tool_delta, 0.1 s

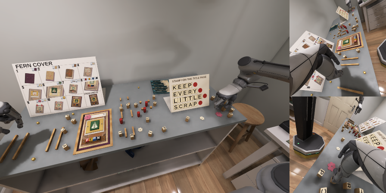R 443 494 453, 1 99 -14, -98 -2 -21, 25, tips 15 22 123, 17 80 124, 7 47 80, -11 44 71. L -511 387 254, 0 100 0, -73 0 -69, 11, tips 15 -31 134, 17 -69 136, 7 -47 80, -11 -44 71. Base. Head -13 41. Camera 540, 0 66 75, 100 0 0

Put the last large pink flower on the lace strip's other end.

R502500509500500500501t500500500i500500500m500500500r500500500 L500500500500500500501t499500500i500500500m499500500r500500500 B500500500
